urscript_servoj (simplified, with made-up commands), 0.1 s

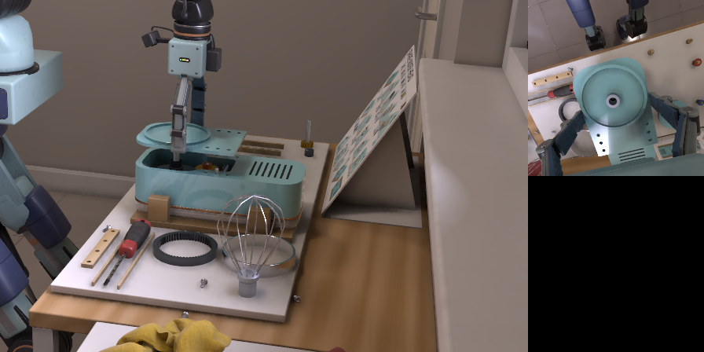R joints 10 21 -4 122 3 37 -13, 415 -87 882, -1 1 -100, 4 100 1, 127. Torso joints 327. Base. Camera 687 -1519 1366, -8 93 -35, 99 11 6
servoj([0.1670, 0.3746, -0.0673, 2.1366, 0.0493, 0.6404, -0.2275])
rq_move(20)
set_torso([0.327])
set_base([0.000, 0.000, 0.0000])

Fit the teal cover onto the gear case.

servoj([0.1683, 0.3809, -0.0663, 2.1437, 0.0507, 0.6252, -0.2290])
rq_move(43)
